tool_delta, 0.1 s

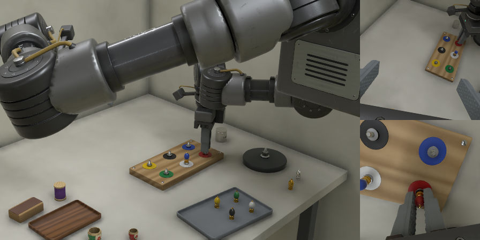R 91 727 1429, 0 100 -1, 23 1 97, 12. L -189 492 1213, 28 61 74, 90 11 -43, 110. Base. Camera 771, 1 42 91, 100 -3 0

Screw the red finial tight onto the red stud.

R500500501500500499510 L500500500 B500500500
